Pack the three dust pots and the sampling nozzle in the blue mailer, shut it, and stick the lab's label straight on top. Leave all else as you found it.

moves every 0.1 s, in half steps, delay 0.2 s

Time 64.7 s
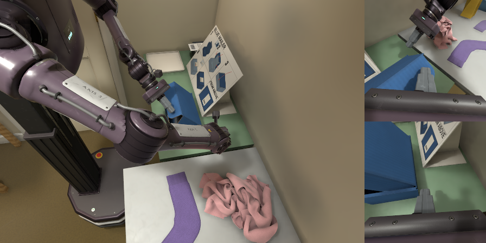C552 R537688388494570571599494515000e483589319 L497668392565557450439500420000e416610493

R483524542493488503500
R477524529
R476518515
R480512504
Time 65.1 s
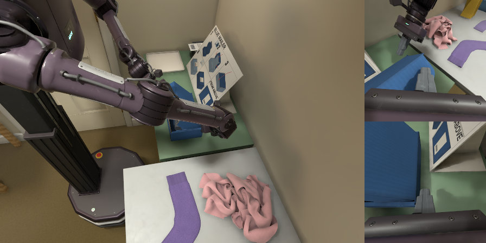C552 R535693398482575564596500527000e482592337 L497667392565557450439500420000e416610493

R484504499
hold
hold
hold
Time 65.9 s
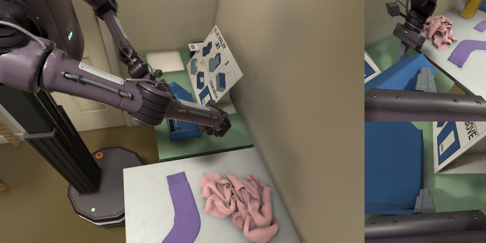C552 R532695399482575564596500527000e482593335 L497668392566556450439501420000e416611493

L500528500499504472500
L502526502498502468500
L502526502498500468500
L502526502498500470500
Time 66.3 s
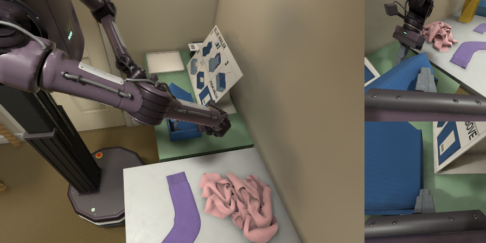C552 R532695399483575564596500527000e482593335 L497674392574542447438510422000e413614489

L498526500499500474500
L498526500500500480500
L496530501502498487500
L494530501501498494500
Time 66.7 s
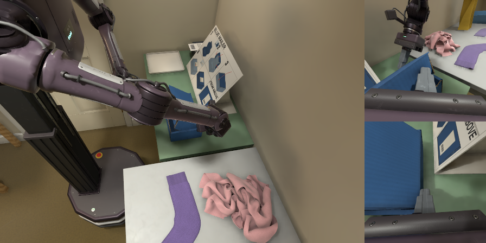C552 R532695399483575564596500527000e482593335 L497679392580525446441522422000e411619483

L492530500
L492530500502498500500
L494524501
L496518501
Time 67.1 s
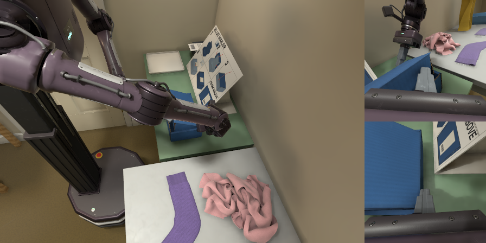C552 R532695399483575564596500527000e482593335 L495685391581521446442524422000e410622478

hold
hold
hold
L494498501
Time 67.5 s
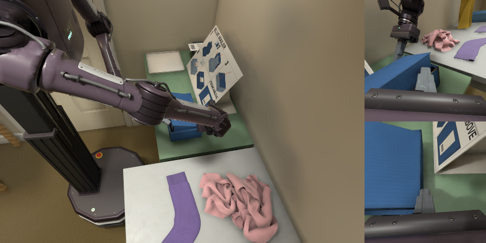C552 R532695399483575564596500527000e482593335 L494688391582521446442525422000e410623477

L486496501
R497490494 L474490501498498500500
R500478490 L465482507494496501500
R500462488502502500500 L466474525488494502500
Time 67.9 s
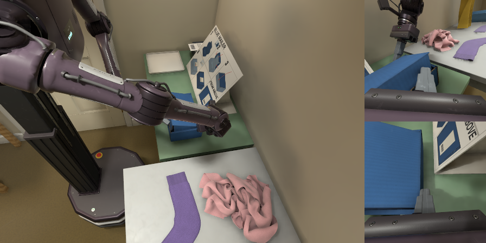C552 R532695399482575564596500527000e483592334 L492688391582521447443525422000e408622478

R488450488506506501500 L472468546480490504500
R464446493511512502500 L482464565474486505500
R439448499515516503500 L490464575471482506500
R420460505517516503500e464510395 L495466584469482506500
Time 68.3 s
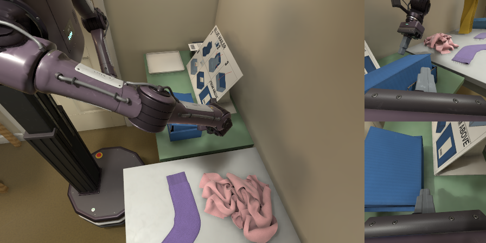C552 R530686397484573567597500523000e484586318 L485682399584518450447513416000e401618485

R412476508517516503500 L498472586469482506500
R422496508515514503500 L500476589469482506500
R442512505511510502500 L503478591469482506510
R464526503506506501500 L505482591471482506508
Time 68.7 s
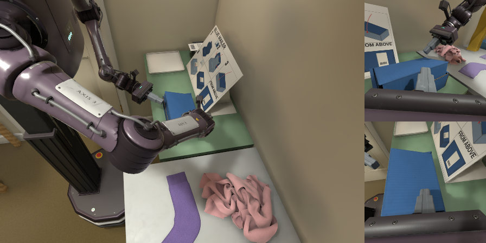C552 R513680398492565576599500511000e476589298 L485675418590511458459490409000e395613493

R478534500 L507484590471482506511
R483536497 L509488592469482508500
R479538498 L509490590469482508516
R481532497 L509490590469482506500
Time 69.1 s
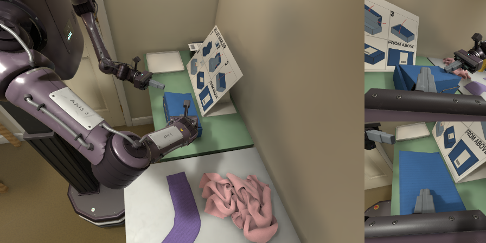C552 R506685398495561579600500507000e472594297 L486672438595508469473466410004e390607498

R485522497 L509492590469482506505
R491508498 L509496590471482507500
R498494498 L513498589471482507505
R509478496 L513500591469482506500e502488510
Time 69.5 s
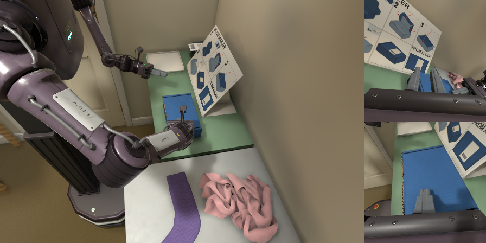C552 R503691398495561579600500507000e471596298 L489670459598507480487444418021e388603501

R524462496 L515500591469480506505
R542454494 L515502589471480507500
R554454494 L515504589471482507505
R556460494 L517506588469482508500
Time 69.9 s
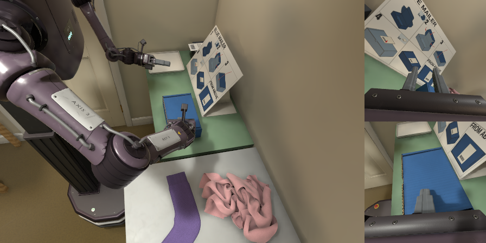C552 R507686398495562579600500507000e473592297 L492670479599509492501426433031e387600503

R546468493 L517508588469482508500
R528480495 L516510586469482508500
R511490496 L518512586469482508500
L520516584471482507500
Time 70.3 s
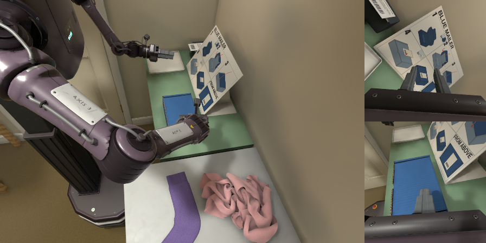C552 R518678397495561579600500507000e476588299 L496672500599514503514412454036e388599504

R500498498 L522518583471482507503
L524520583469482508500
L525522581469482508500
L524526573471482507500
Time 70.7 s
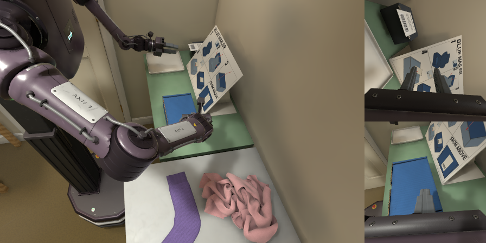C552 R519677396494562579600500507000e477588299 L501676519597521512523405478036e391600503

L522526565475484507500
L517520548481488506500
L509512529489492504500
L503504514494496501500
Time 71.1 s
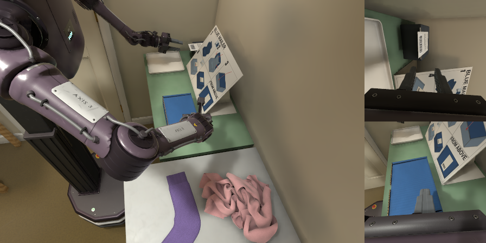C552 R519677397494562579600500507000e477588299 L507682535594529518529404502039e397604501

hold
hold
hold
hold
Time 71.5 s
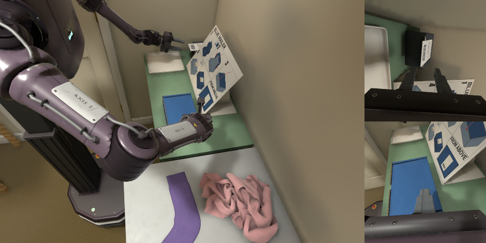C552 R519677396494562579600500507000e477588299 L508684538593531519530405507039e398605500

L512502500
L527508503
L544512506502500502500
L552516507
L548514507
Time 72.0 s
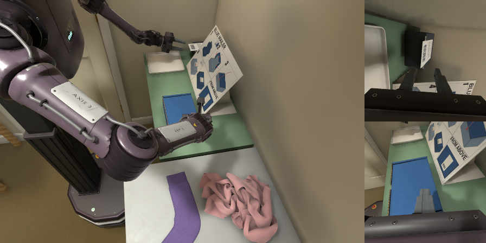C552 R519677396494562579600500507000e477588299 L512686539593531519530405507039e405608497

L538510505
L525504503
L514502499
hold
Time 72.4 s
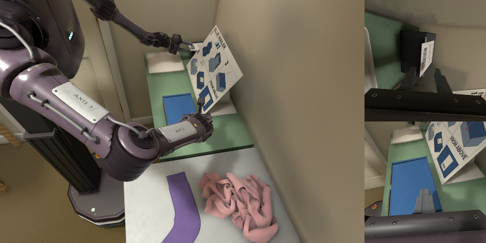C552 R519677396494562579600500507000e476588299 L523689541593531519530405506039e417612491

hold
hold
L498496498500500500461
hold
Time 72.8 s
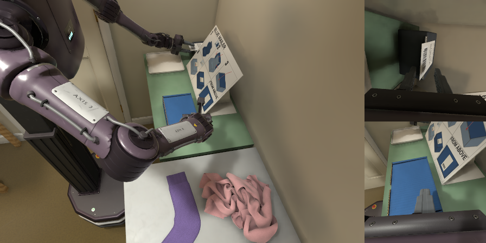C552 R519677396494562579600500507000e476588299 L524690541593531519531405506039e419612490

hold
hold
hold
hold
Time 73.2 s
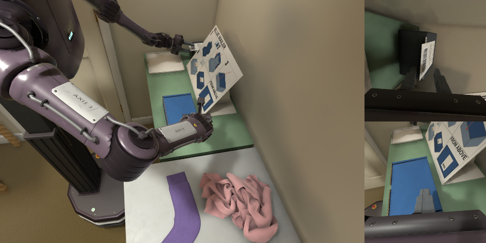C552 R519677396494562579600500507000e476588299 L524690541593531519531405506022e419612490

hold
hold
hold
hold
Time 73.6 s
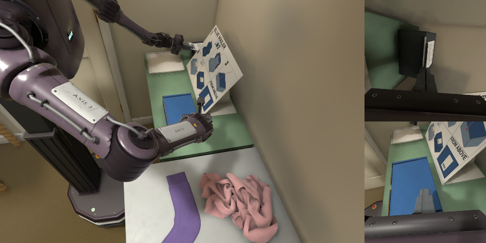C552 R519677396494562579600500507000e476588299 L524689541593531519530405506000e419612490

L494488499
L491474498
L485454495
L480440490
L474430480
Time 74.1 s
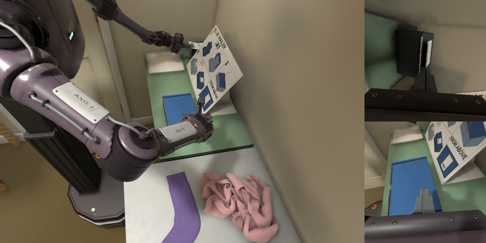C552 R519677397494562579600500507000e476588299 L523685541593531519531405506000e412609496

L470424469e440438550
L463426452
L458432437
L456440427
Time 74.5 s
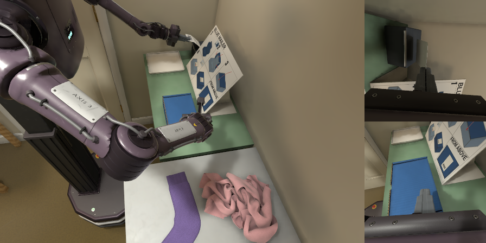C552 R519677397494562579600500507000e476588299 L516669535593532520531405506000e397595507

L457446421
L457454414
L459462410
L462470405
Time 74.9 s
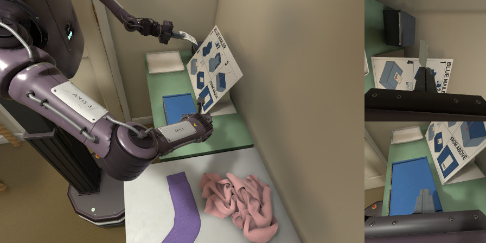C552 R519677396494561579600500507000e477588299 L506658518593532519531405506000e390581513

L465476403
L467484400
L469492398
L473498397
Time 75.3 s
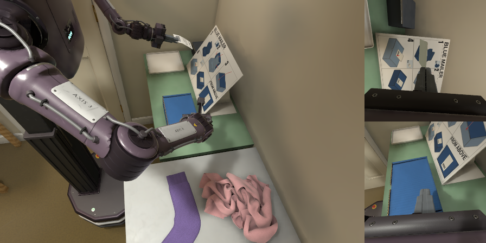C552 R519677396494562579600500507000e477588299 L498653496593532519531405506000e388579513

L477504397
L480508396
L482512395e491580451
L487516397
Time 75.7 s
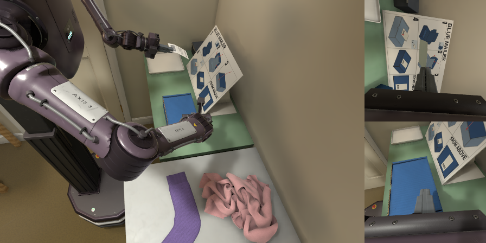C552 R519677396494562579600500507000e477588299 L493654474593532520531405506000e383593506

L489518396
L493522398
L495526397
L499530398
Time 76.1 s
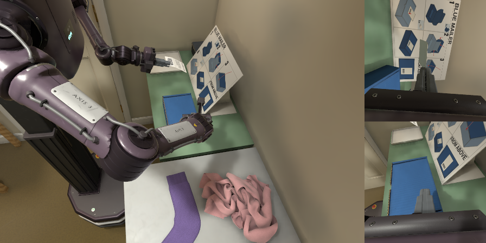C552 R519677396494562579600500507000e477588299 L491658451593531519531405506000e382611491

L504530402
L510532402
L514534404
L521534407e537536416
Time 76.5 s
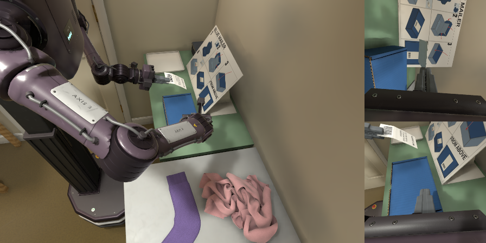C552 R519677396494561579600500507000e477588299 L492665429593531520531405506000e384624471

L528534409
L532530421
R498498500 L532526433
L526520454
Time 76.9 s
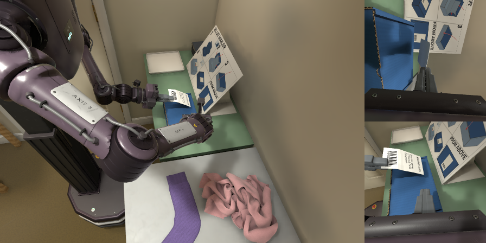C552 R519677396494561579600500507000e477588299 L499673409593531520530405506000e392631452

L517512472
L508504488
hold
hold
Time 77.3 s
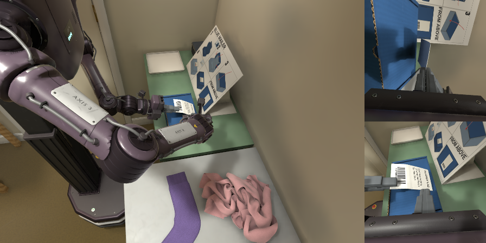C552 R519677396494561579600500507000e477588299 L504676401593531519530405506000e396632444

hold
hold
hold
L497500505
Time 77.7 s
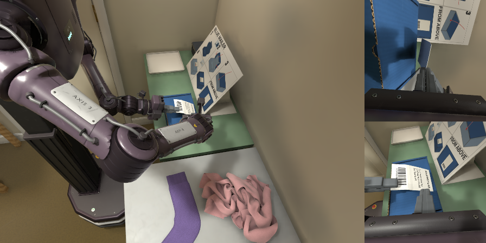C552 R519677396494561579600500507000e477588299 L503676401593531519531405506000e396632444

hold
hold
hold
L498504502494498499500
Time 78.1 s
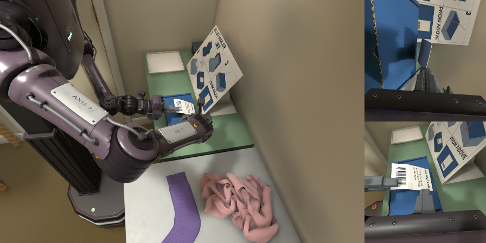C552 R519677396494561579600500507000e477588299 L503676401593531519531405506000e396632444

R497500507 L496512501487496496500
R496508521 L493522497485494497500
R493514538 L489528498485494497500
R492520554500502500500 L487532498
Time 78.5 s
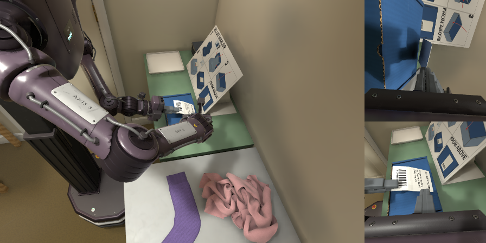C552 R519678398494561579600500507000e477589300 L503679401593531520529405514000e396632442

R491526561 L486532501
R491530550 L488528500498500500500
R494534534 L490524500
R495534517 L494514499
